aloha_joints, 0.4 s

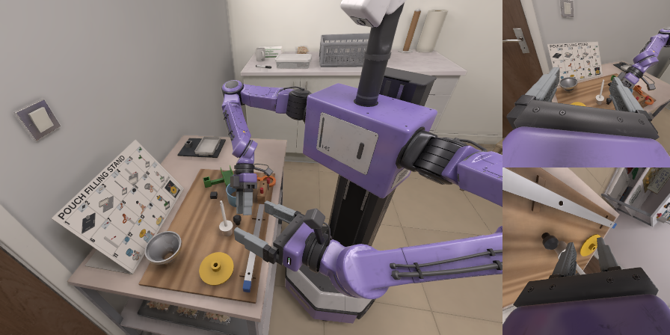R joints 100 68 68 135 52 45 -105, 458 -113 108, 46 51 -73, 0 82 57, 40. L joints 129 54 44 107 48 -41 67, 546 80 306, 27 -96 -7, -96 -26 -14, 94. Torso joints 651. Base. Camera 733 351 710, -45 -65 -62, -79 61 -6
[2.247, 0.946, 0.764, 1.865, 0.830, -0.721, 1.167, 1.00, 1.749, 1.194, 1.188, 2.350, 0.903, 0.782, -1.833, 0.43, 0.651, 0.000, 0.000, 0.000]

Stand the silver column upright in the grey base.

[2.247, 0.946, 0.764, 1.865, 0.830, -0.721, 1.168, 1.00, 1.784, 1.004, 1.141, 2.294, 0.799, 0.803, -1.982, 0.43, 0.651, 0.000, 0.000, 0.000]
